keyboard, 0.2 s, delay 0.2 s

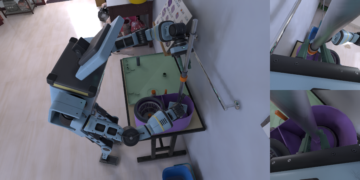R 220 1052 711, 20 70 68, 96 1 -29, 24. L 225 713 721, 19 71 -68, -96 -1 -28, 33. Base. Camera 1959, -6 77 63, 100 7 0

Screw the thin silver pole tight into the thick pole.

R> x23 L> f1 s1 i1 q17
